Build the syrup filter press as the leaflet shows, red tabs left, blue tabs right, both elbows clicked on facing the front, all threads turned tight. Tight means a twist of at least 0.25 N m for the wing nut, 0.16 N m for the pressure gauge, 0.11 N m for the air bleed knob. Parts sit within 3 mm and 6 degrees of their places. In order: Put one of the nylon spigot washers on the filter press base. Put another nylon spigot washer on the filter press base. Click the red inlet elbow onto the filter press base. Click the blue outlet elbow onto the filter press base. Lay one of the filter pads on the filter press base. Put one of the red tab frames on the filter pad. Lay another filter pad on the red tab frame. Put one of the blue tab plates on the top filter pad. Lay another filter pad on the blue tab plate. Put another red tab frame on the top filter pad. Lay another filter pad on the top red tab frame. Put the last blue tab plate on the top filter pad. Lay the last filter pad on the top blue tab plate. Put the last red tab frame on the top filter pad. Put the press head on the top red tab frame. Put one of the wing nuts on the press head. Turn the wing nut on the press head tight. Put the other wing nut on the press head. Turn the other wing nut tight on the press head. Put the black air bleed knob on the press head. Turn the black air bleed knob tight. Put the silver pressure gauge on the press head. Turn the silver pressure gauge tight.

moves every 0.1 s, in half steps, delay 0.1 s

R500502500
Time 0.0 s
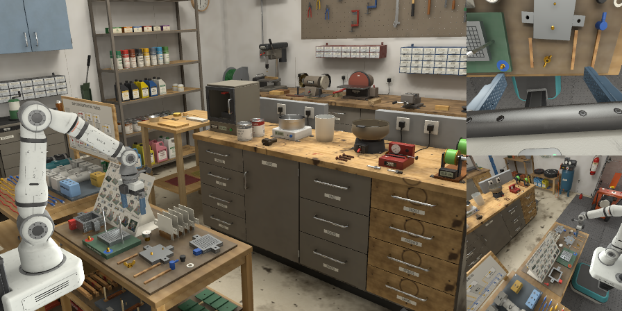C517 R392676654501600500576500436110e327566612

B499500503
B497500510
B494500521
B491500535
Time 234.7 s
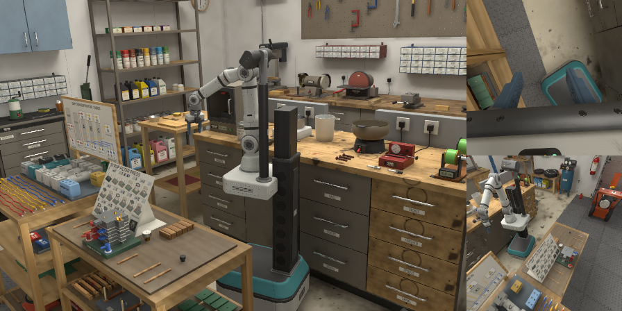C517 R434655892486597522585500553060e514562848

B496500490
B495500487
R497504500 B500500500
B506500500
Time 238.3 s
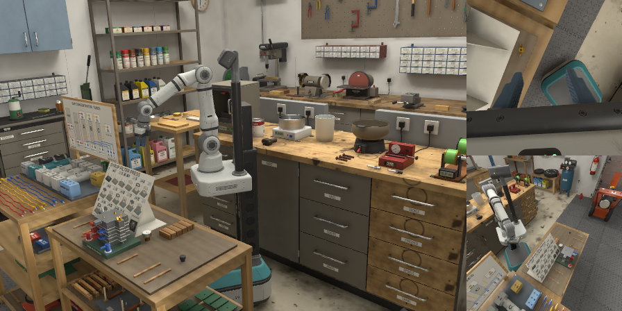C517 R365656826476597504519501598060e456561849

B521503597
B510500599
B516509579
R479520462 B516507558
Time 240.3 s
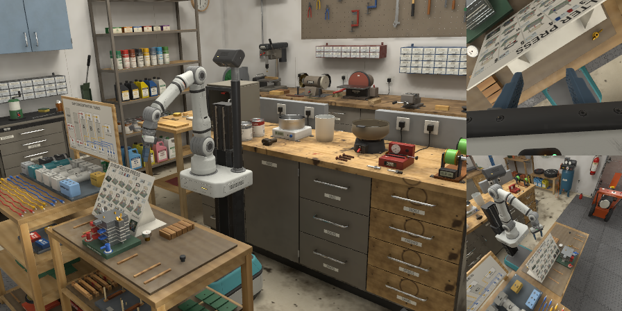C517 R382656764475597492469500595060e444562830

hold
R497504498 B501500500
B507500497
B516500494
B519500491
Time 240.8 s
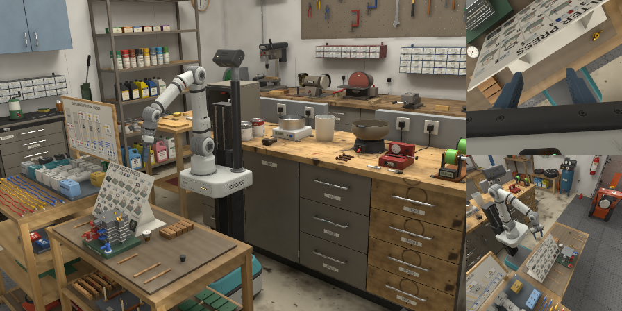C517 R381656762475597492469500595060e442562828

B514500489
hold
hold
hold
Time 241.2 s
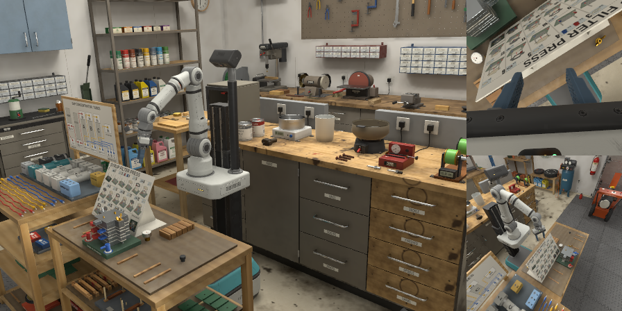C517 R377656760475597493470499595060e439562825

hold
hold
hold
hold
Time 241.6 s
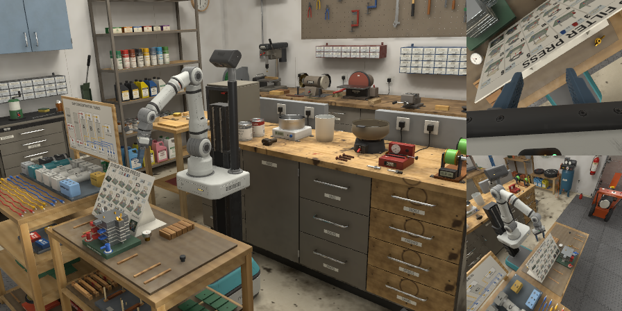C517 R377656760475597493470500595060e439562825

hold
R502506524504492498500 B500500500
R505508554508484496500
R504518581509478494500
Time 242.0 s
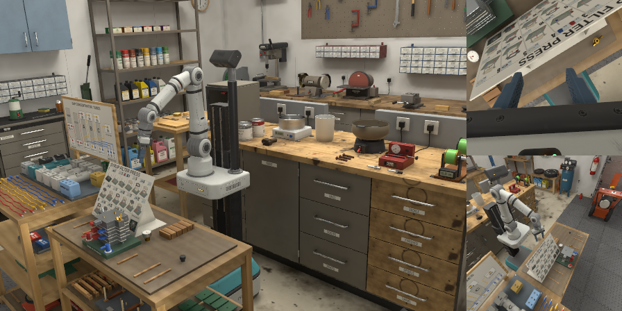C517 R377656763476597494467498594060e440562826

R497530590510474493500
R484550588512472491500
R472564577510472490500
R462576561509472492500
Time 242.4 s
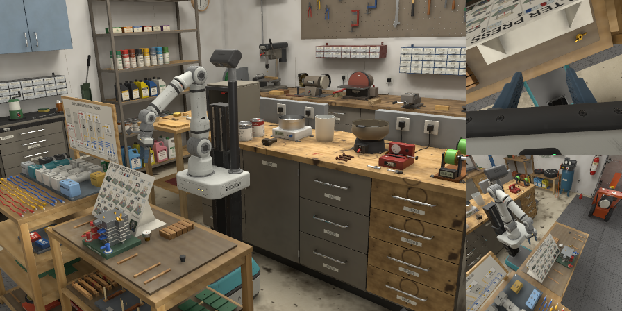C517 R376664782482598496450494586060e444561831

R456582549509472492500
R452586541509472492500
R448588536506472492500
R448590533503474492500
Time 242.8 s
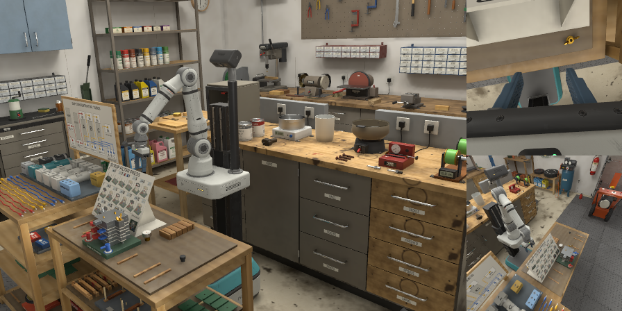C517 R367681792490599499433494574060e432562824

R449588534503474492500
R448588533503474492500
R448588533503474492500
R450590533502474494500
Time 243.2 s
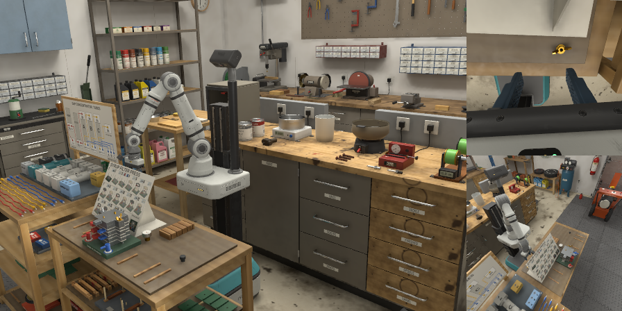C517 R356701801497600500418498557060e405570816

R456586529502476494500
R470574520501482496500
R484560508
R494536501500496500500
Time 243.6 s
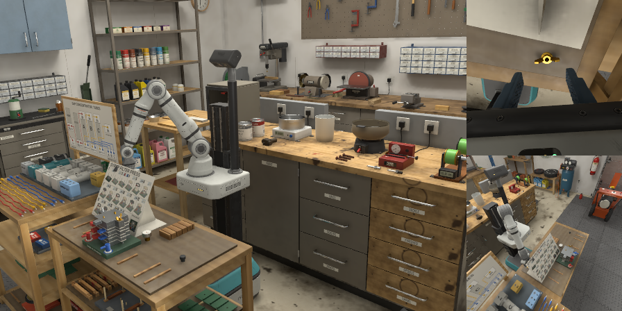C517 R350717805500600500411500546060e389579814

hold
hold
hold
hold
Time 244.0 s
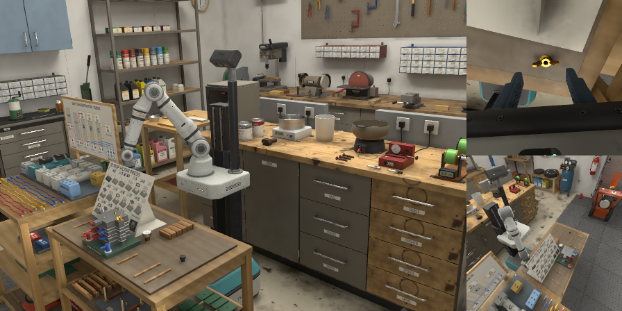C517 R350718805500600500411500546060e387580814

hold
R497502498
R495502496
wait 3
R497522500
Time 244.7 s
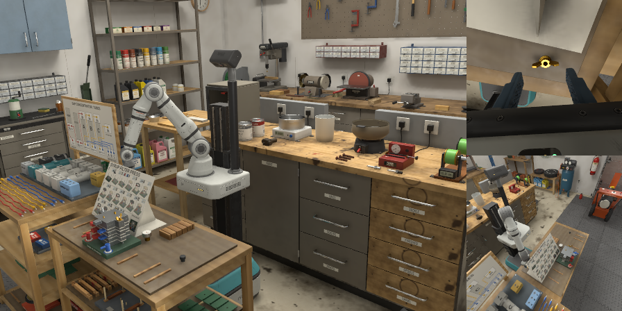C517 R349718805500600500411500546060e387580814

R497542500
R494556501
R496556499
R498546499
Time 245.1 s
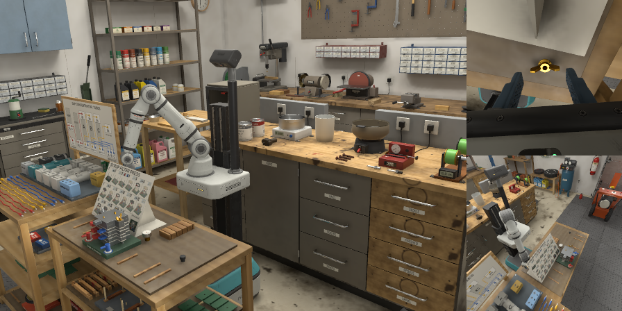C517 R349726806500600500411500546060e380586812

R498532499
R498516499
R498508499
hold
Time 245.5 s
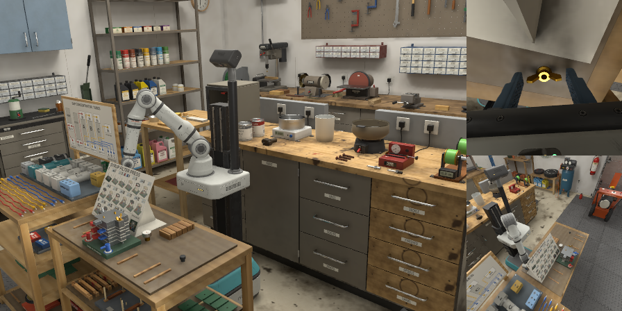C517 R349731806500600500411500546060e377588812

hold
R498502499500500500460
R498502499500500500460
R497502498500500500460
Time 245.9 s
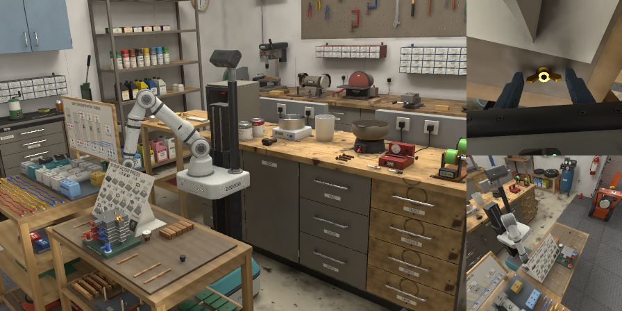C517 R349731806500600500411500546054e377588812

R498504496500500500460
R498504496500500500490
R500504497501500498490
R498500499501500498490
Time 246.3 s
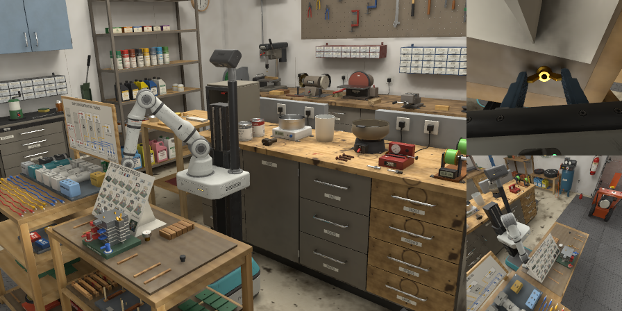C517 R349731806500600500411500546047e377588812

R498480499
R498452499
R502424501500498500500
R505406504500496500500
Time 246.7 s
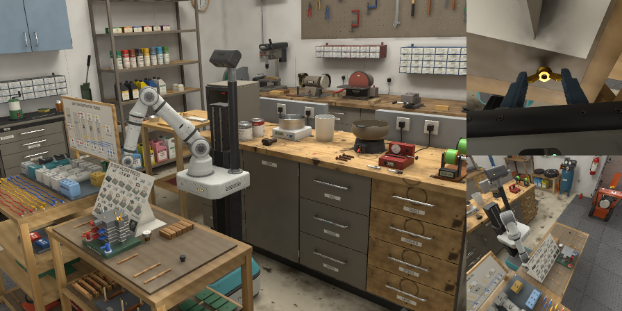C517 R349722806500600500411500545047e384582814

R506396505500496500500
R508392503500496500500
R506390502501496498500
R502388497501496498500
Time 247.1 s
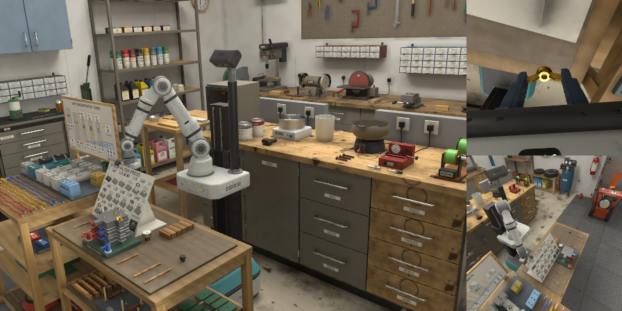C517 R351699807500600500410500543047e403570819

R499388492500496500500
R498390489500496500500
R496390485500496500500
R494392478501496498500
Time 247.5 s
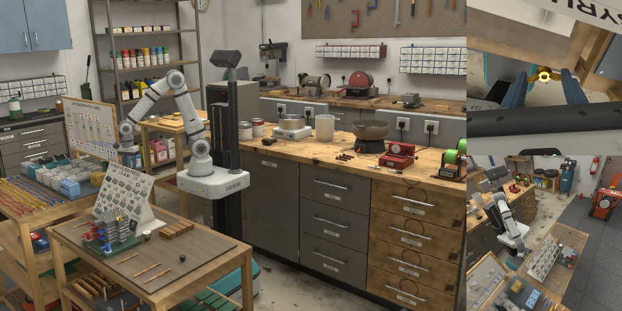C517 R352678806499600500409499540047e416565822

R494396465501496498500
R490404450501494498500
R486432425500494500500
R485464404500496500500
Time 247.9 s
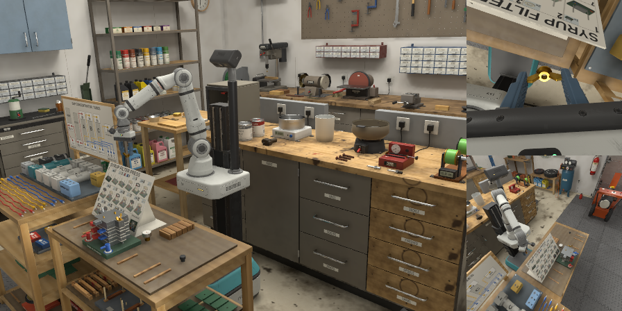C517 R350655795499600501407499537047e425563823

R484502391500496500500
R484526388
R484540391498496499500
R484546391498496499500
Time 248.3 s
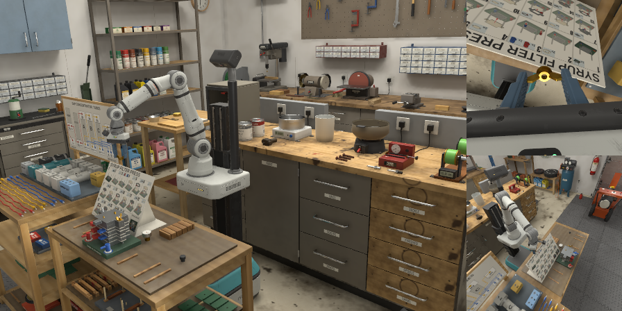C517 R348658773500600501406499534047e416567813

R484548391497496500500
R484548391499496502500
R486546392500496500500
R486546392498496499500
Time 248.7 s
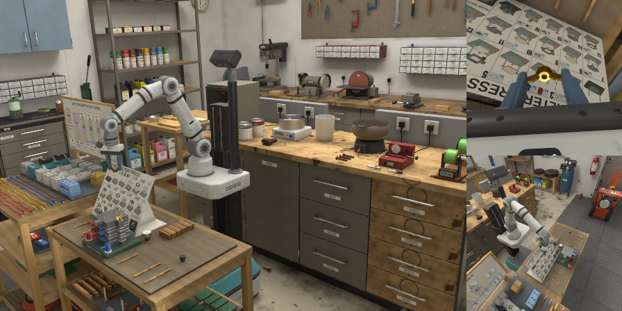C517 R345666754499600501405499532047e408571804

R484548391497494500500
R484548391
R484546391500496500500
R484546391498496499500
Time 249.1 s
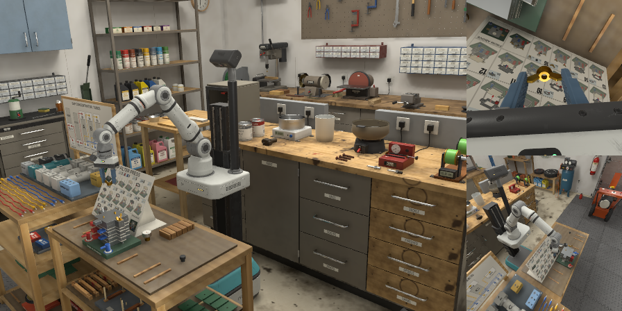C517 R342676729500600501404499528047e398584785

R484546391498494499500
R486546395
R488546416499496502500
R489544444
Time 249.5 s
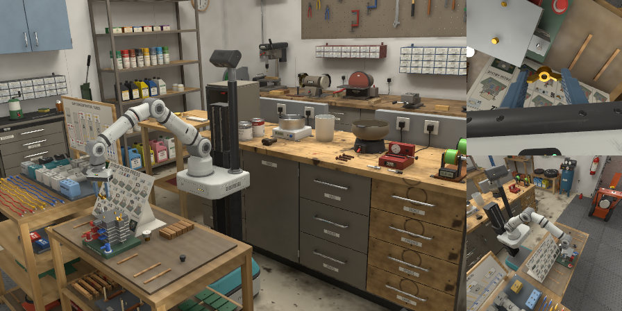C517 R340684710500600501403500526047e393595774

R493528472
R496512489498500499500
hold
hold
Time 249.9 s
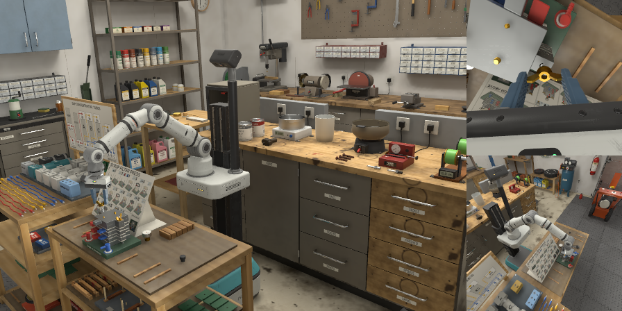C517 R340689706500600500403500525047e391601769

R501508496
R502512494
R501510496
R498506496
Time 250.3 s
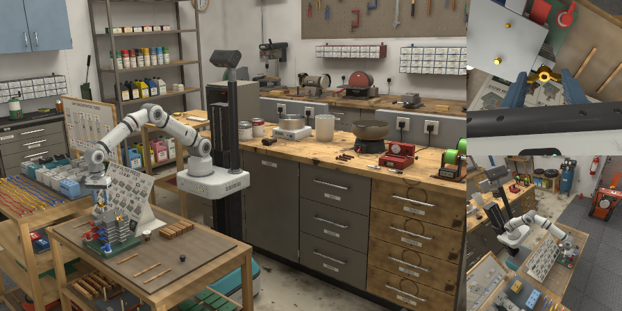C517 R340690706500600500403500525047e391601769

R497510498
R496516495
R496520495
R496522495
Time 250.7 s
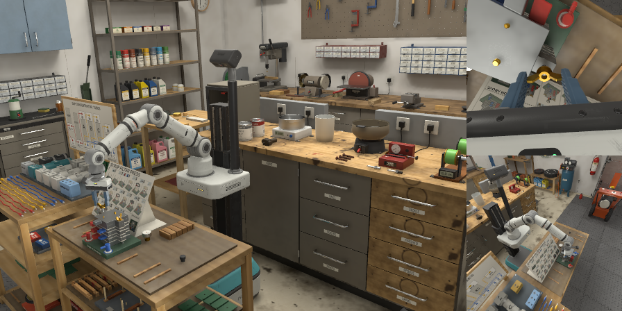C517 R340692706500600500403500525047e391602768

R497520498
R497514498500508500500
R497510498500544500500
R497508498500582500500
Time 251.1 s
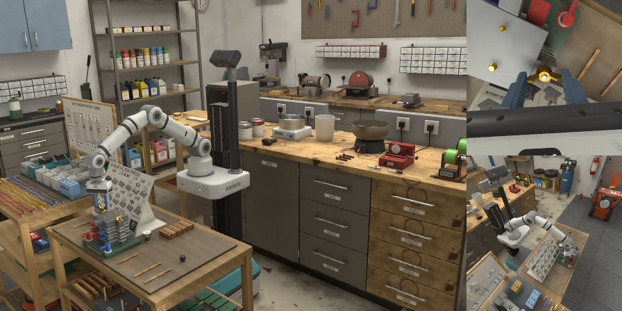C517 R340695706500600500404500529047e391603768

R497508498500604500500
R497508498501610498500
R497508498501610498500
R497508498500610500500
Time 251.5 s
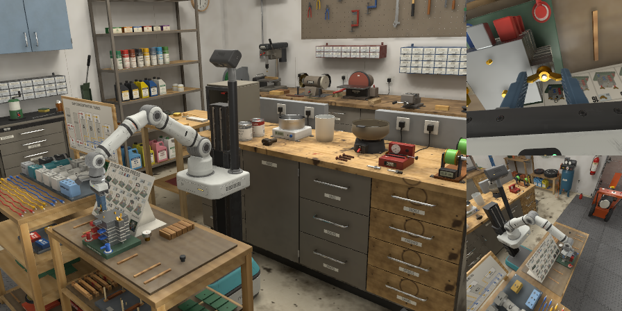C517 R340695706500600499457501590047e391603768

R497508498500610500500
R497508498501610498500
R497508498500610500500
R497508498500610500500
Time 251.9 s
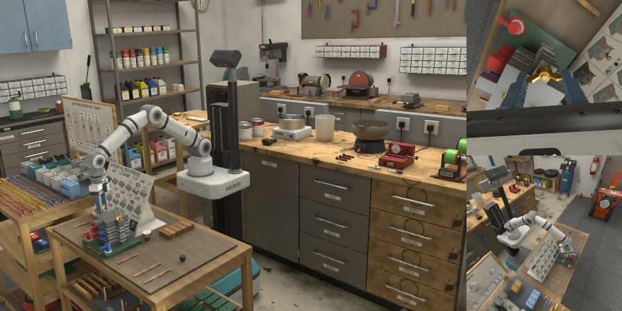C517 R340695706500600499523501597047e391603768

R497508498500610500500
R497508498500610500500
R497508498500610500500
R498508499500604500500
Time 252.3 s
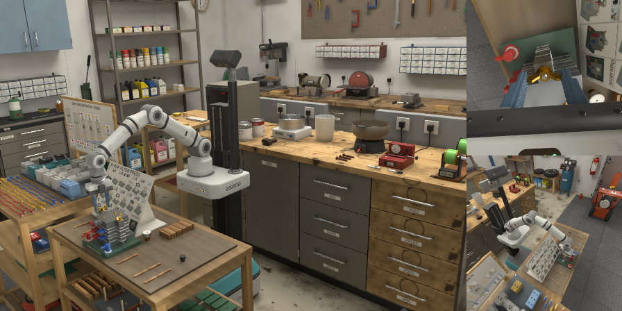C517 R340695706499600499585501553047e391603768

R497508498500568500500
R497508498500528500500
hold
hold
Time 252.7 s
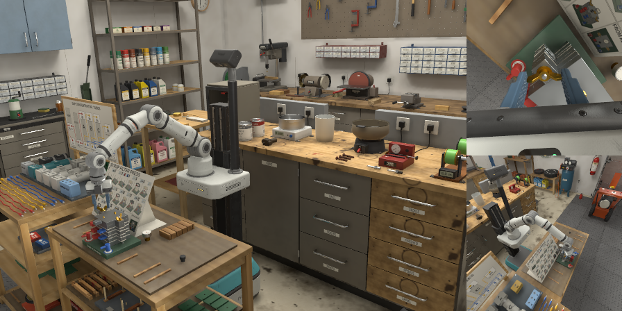C517 R340695706499600499599501516047e391603768

hold
hold
hold
hold
R497504498
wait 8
R497504498500500500513
hold
hold
hold
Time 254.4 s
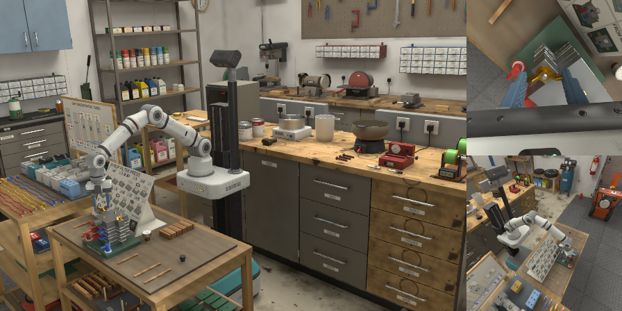C517 R340695706499600499599501516056e391602768

hold
hold
R500500487
R505496474
R514496468
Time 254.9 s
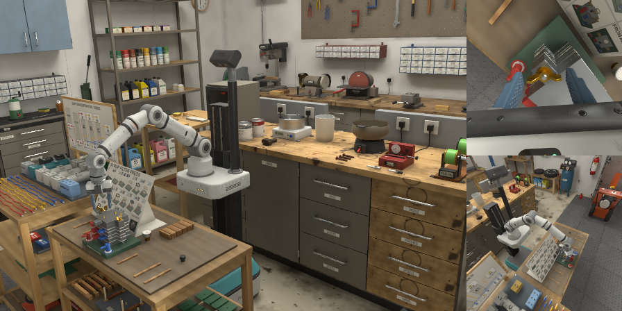C517 R341695705499600499599501516060e391603767

R525498476
R521502496500490500500
R500502520500470500500
R482502537500452500500
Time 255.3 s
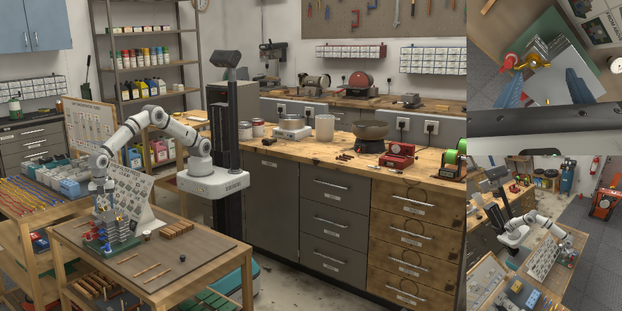C517 R345694702499600499598502521060e393601767

R478502549500446500500
R488502553501444498500
R502502554501446498500
R516504542500446500500
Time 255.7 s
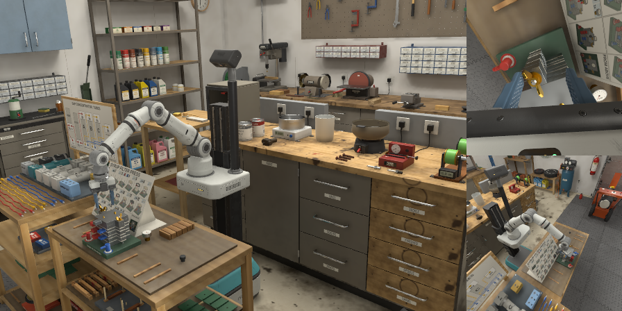C517 R342694711499600499585501552060e393597772

R526504525502446501500
R530502507503444500500
R525502486501444498500
R512504471501446498500
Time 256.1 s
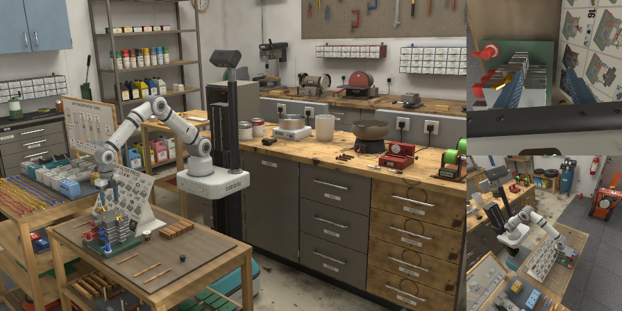C517 R347694718499600499558502581060e396592775

R494504461501446498500
R474504458500446500500
R459504462500444500500
R447502470500444500500
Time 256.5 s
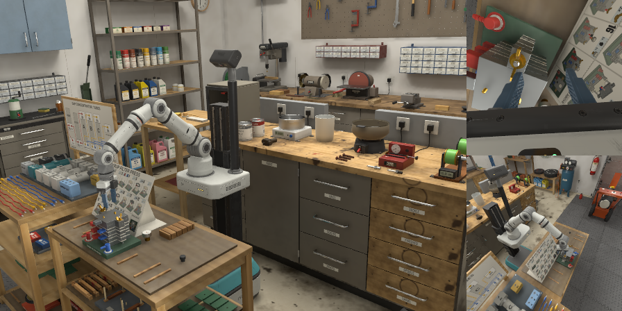C517 R346694711500600499518501598059e394597771

R436504485498446499500
R435502504498446499500
R444502518500446500500
R458504529500446500500
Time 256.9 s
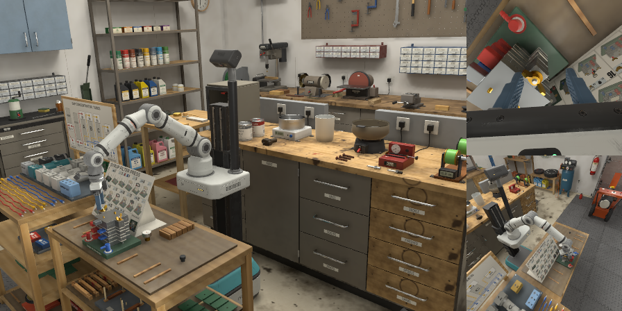C517 R336694710501600499483501599060e389602770

R476502532499446502500
R492502534502444501500
R510502523502444501500
R524504505502444501500
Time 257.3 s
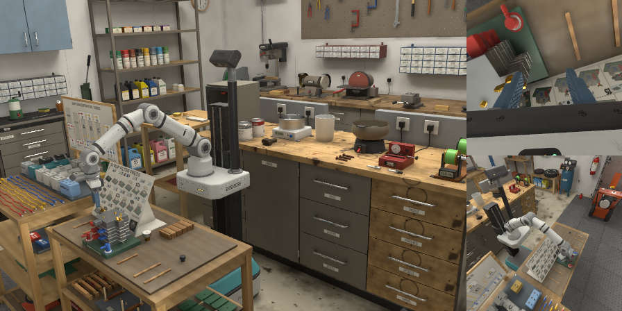C517 R331694716500600499447501585060e387601773

R531504486500446500500
R527502468501446498500
R517504450501446498500
R504504441501444498500
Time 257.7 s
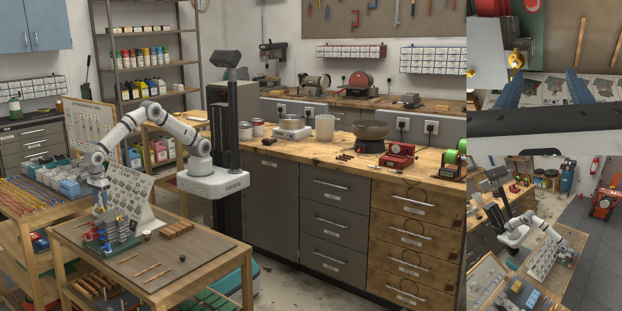C517 R337694715500600500418500558059e389599773

R489504434500444500500
R473504440500446500500
R458504449498446499500
R451502466498446499500
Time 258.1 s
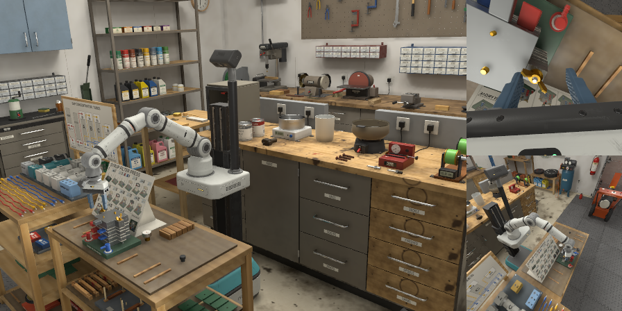C517 R335694703500600501401500516060e387610765

R451502486500446500500
R459502502499446502500
R474504515499446502500
R490502523500444500500
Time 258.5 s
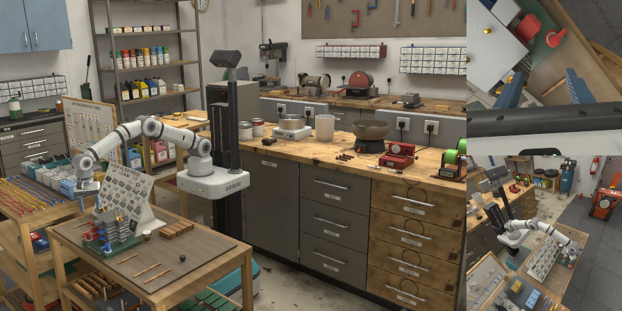C517 R328694701500600500402500482060e383616764

R512502524500444500500
R531502516500446500500
R546502502502446501500
R551502488503444500500
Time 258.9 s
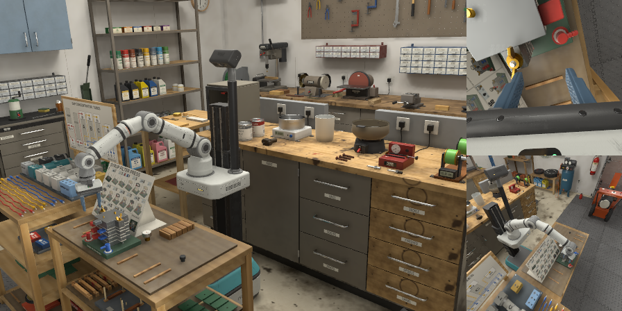C517 R331695706499600500419499442059e387608767

R552502471501444498500
R542504457501444498500
R531504446501446498500
R512504444501446498500
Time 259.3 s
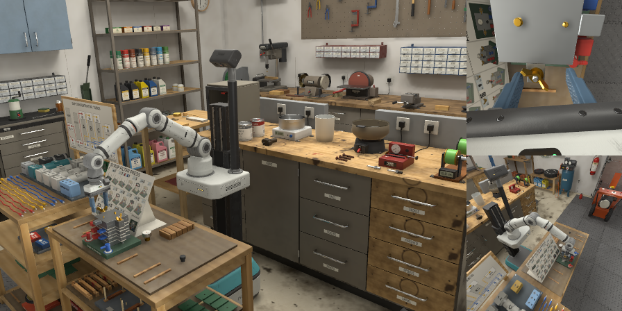C517 R341695700499600501449500414060e391607763

R491504448500446500500
R478502459497446500500
R468502473497446500500
R464504495498446499500
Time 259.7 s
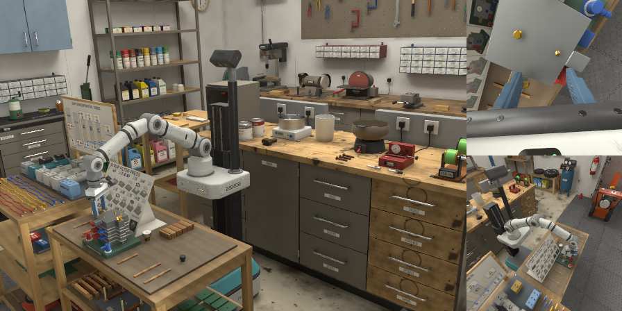C517 R341695692499600501485501401060e390614759

R465502514499444502500
R479504532499444502500
R499502544499444502500
R516502549502444501500
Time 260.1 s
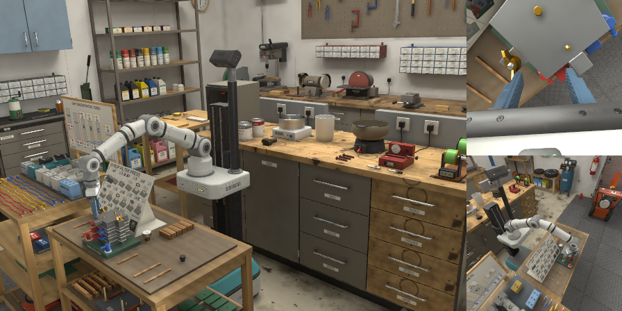C517 R338695695499600499524499403058e389610763

R530504553504444501500
R523506550506456499500
R506512535505478496500
R484514518
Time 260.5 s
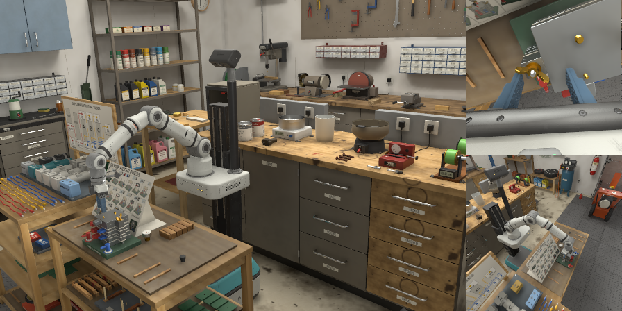C517 R342695703498600498555500416059e392603767

R481512506
hold
hold
R495502496
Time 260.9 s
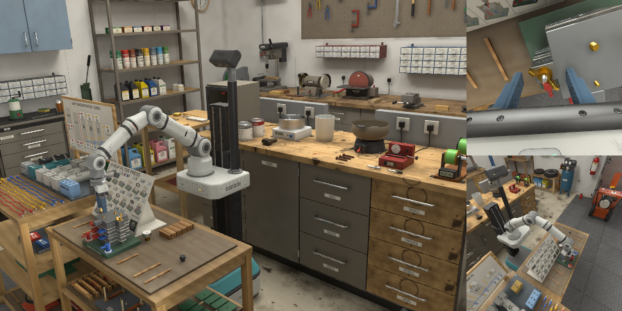C517 R340697706499600500557500418060e391603767

hold
hold
R495504494
R495504494
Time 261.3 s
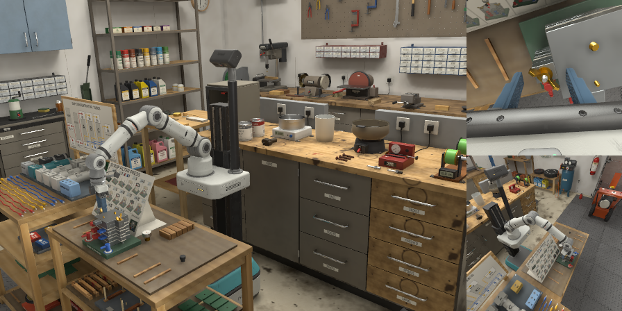C517 R340697706499600500557500418060e391603767

hold
hold
R497502498500500500468
R497502498500502500500
R498502496500504500500
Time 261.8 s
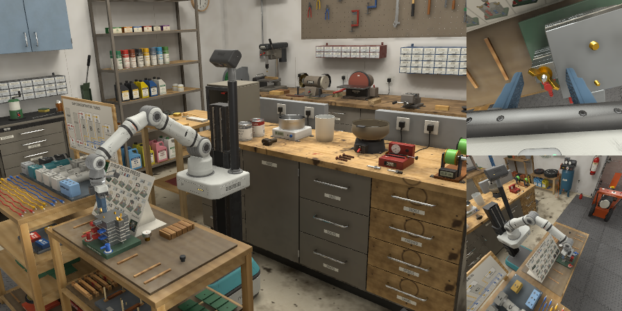C517 R340697706499600500556500417051e390604767

R496502495500514500500
R496504495500550500500
R495504496500588500500
R497504498500610500500
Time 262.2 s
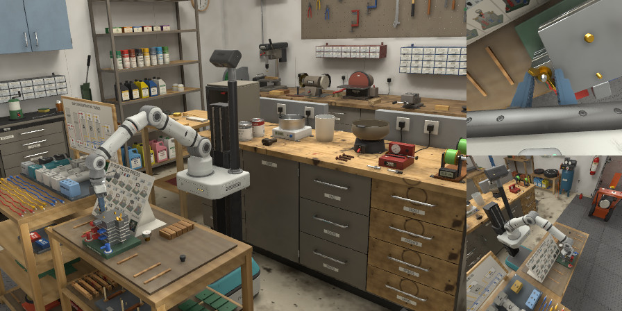C517 R340697705499600500535500406028e391604767

R497504498500606500500
R497504498500570500500
hold
hold
